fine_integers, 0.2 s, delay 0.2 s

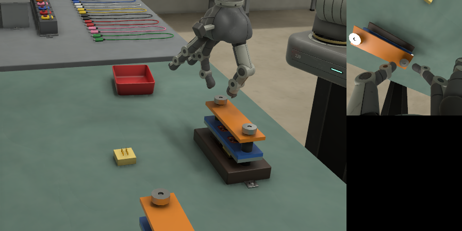R 483 19 152, 0 0 -100, 13 -99 0, 40, tips 0 -33 176, 30 125 157, 0 31 178, -30 125 157. Camera 1179 768 552, -54 -72 -43, -81 58 5
48257,1929,15210,-31317,-2075,7,4019,0,-3255,17566,3034,12477,15689,0,3094,17767,-3034,12475,15691

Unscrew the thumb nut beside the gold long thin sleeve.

48092,1691,13531,-31366,-1118,7,4048,0,-3303,17577,3034,12467,15700,0,3131,17776,-3034,12465,15701
